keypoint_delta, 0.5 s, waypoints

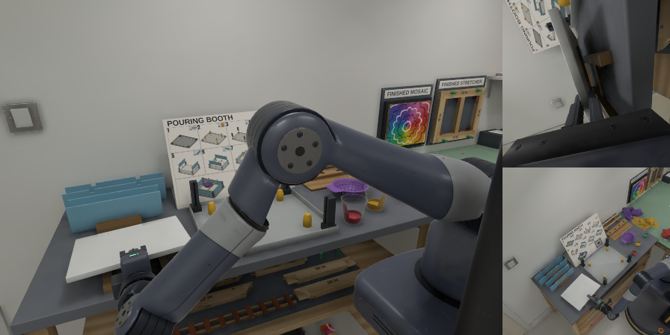R -264 392 543, -43 14 89, 6 99 -13, 12. Base. Camera 443, -1 34 94, 100 4 0

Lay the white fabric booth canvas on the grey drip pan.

R538426519501512498500488501 B500500500
